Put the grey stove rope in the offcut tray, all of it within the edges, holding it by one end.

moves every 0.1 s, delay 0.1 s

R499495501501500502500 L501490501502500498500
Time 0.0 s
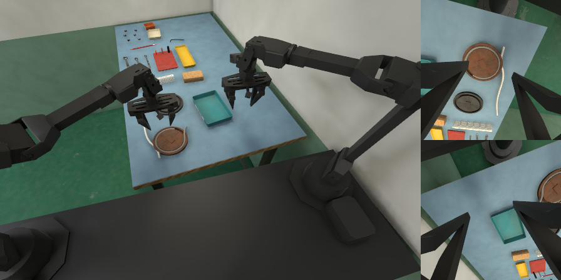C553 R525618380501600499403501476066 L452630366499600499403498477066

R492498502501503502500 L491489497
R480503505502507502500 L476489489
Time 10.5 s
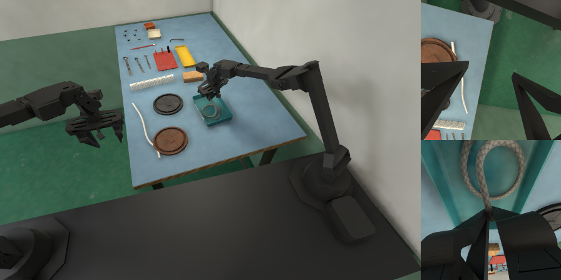C553 R496661434483597517424498436005 L414630347499600498403499477066

R495506515499507501500
R496500511
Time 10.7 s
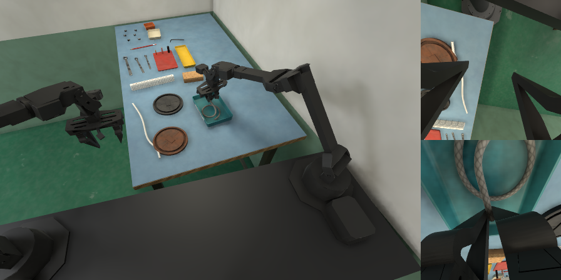C553 R495665436484598516421497438005 L414630347499600498403499477066

hold
hold
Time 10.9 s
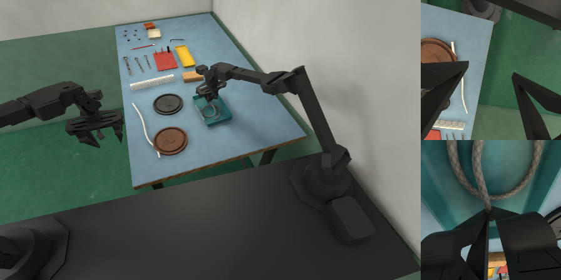C553 R495667438485598514419496442005 L414630347499600498403499477066

hold
R497486504502500502500
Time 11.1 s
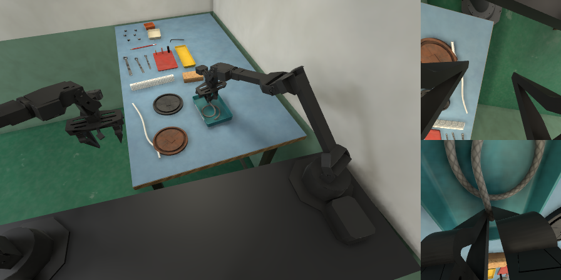C553 R494668438485598514419496442005 L414630347499600498403499477066

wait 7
R497487504502500502523
hold
hold
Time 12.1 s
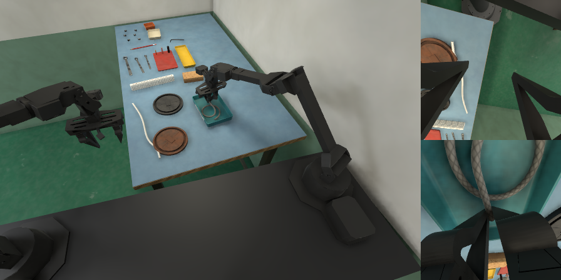C553 R494668438485598514419496442008 L414630347499600498403499477066

hold
hold
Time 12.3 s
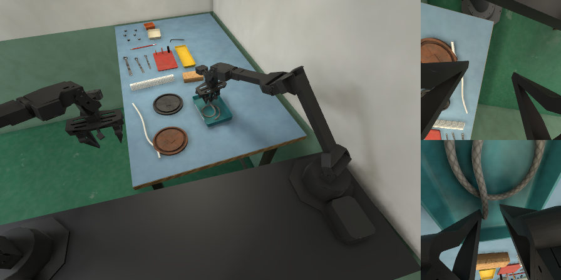C553 R494668438485598514419496442028 L414630347499600498403499477066

R495485507
R493483511501501502500
R492474514
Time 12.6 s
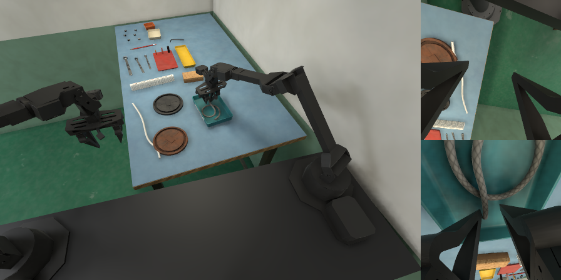C553 R494667438485598514419496442028 L414630347499600498403499477066

R494461512501501501538
R496444510
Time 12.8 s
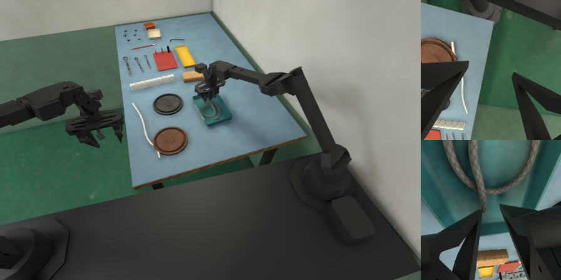C553 R493666440485598514419496442028 L414630347499600498403499477066

R498430507
R499428504
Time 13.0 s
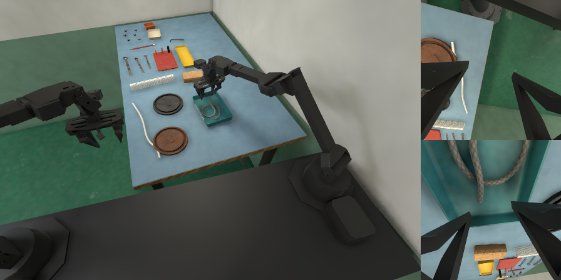C553 R492660441486598514418496442066 L414630347499600498403499477066

R500432503
R500442503
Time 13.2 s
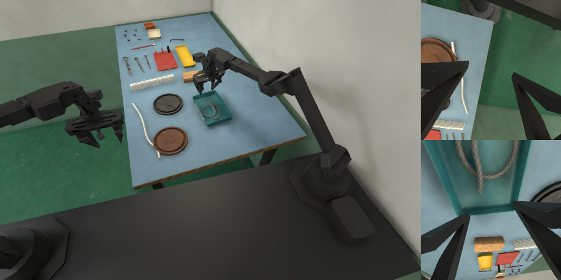C553 R492652441487598513418496442066 L414630347499600498403499477066

R500455503
hold
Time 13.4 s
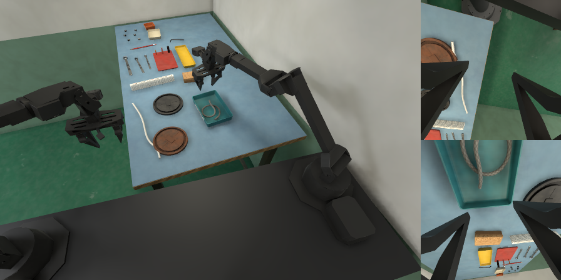C553 R492646441487598512418496442066 L414630347499600498403499477066

hold
hold
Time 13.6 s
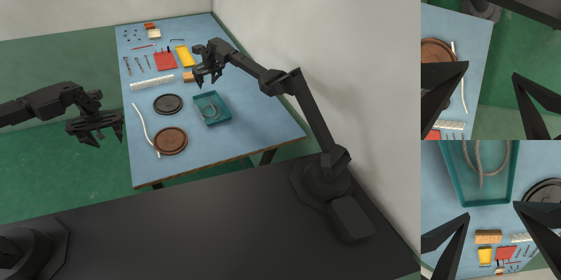C553 R493645441487598512418496442066 L414630347499600498403499477066

hold
hold
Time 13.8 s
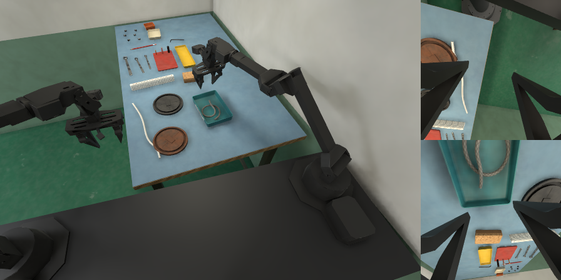C553 R493645441487598512418496442066 L414630347499600498403499477066

hold
hold
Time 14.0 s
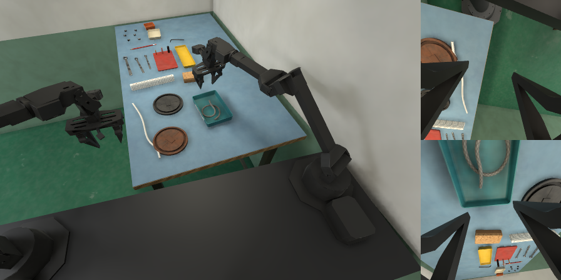C553 R493645441487598512418496442066 L414630347499600498403499477066

hold
hold
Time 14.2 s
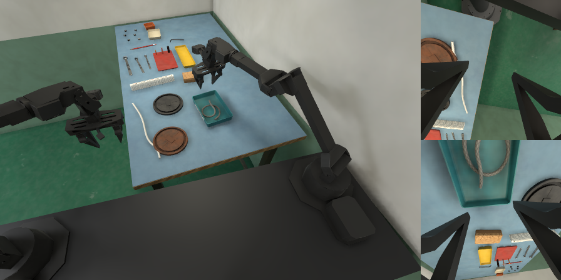C553 R493644441487598512418496442066 L414630347499600498403499477066

hold
hold
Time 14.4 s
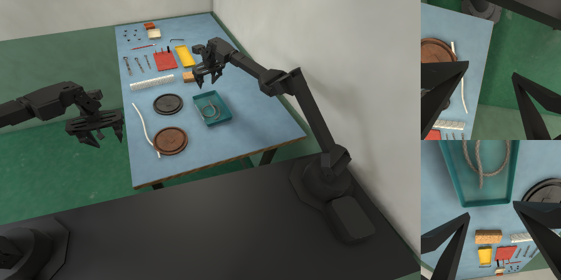C553 R493644441487598512418496442066 L414630347499600498403499477066

done
